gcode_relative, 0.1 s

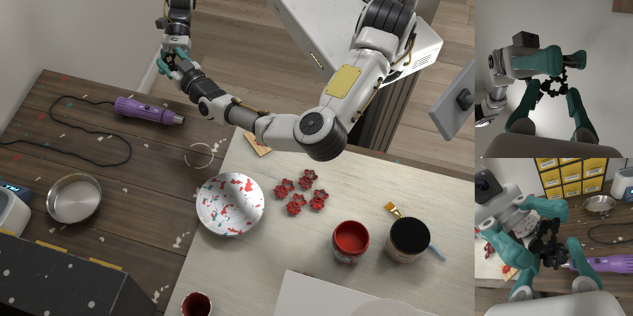R 460 -141 200, 53 76 -37, 82 -58 0, 40. L 458 -138 249, 20 -98 -2, 98 19 3, 41. Camera 635 724 1256, -17 -45 -88, -89 45 -6

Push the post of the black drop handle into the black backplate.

T1 G91 G1 X0.0 Y0.0 Z0.0 A0.0 B0.0 C0.0 S30.2
T2 G91 G1 X0.2 Y-0.2 Z-2.4 A0.0 B0.0 C0.0 S35.2
